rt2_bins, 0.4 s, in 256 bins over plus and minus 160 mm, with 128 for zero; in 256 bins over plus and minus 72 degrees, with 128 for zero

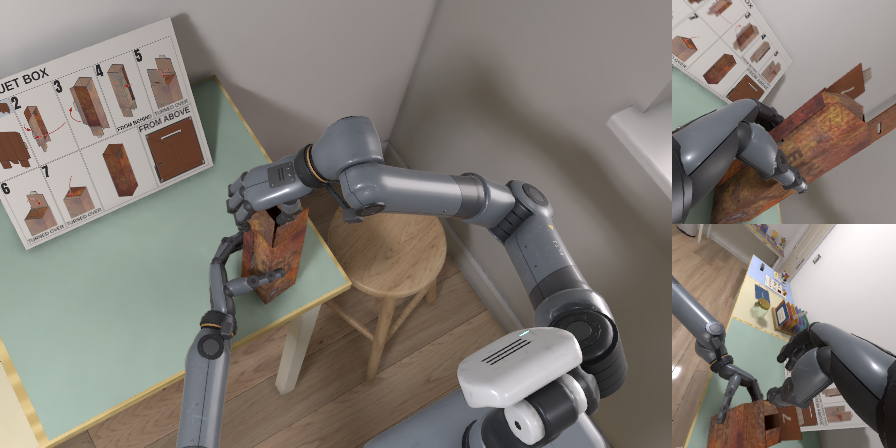R 516 52 372, 8 6 -99, 36 93 9, 39, tips 17 13 124, 26 70 125, 6 67 125, -15 69 121. L 549 24 154, 17 -99 -1, -99 -17 -2, 76, tips 17 4 124, 27 -89 126, 6 -88 125, -16 -87 121. Base. Camera 35 371 1482, 33 -33 -88, -50 -85 13

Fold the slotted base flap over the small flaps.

0 118 113 129 133 125 101 225 128 139 128 127 121 128 128 123 128 128 122 128 128 128 128 128 128 128 100 127 128 127 128 128 128 128 128 128 128 128 128 128 128 128
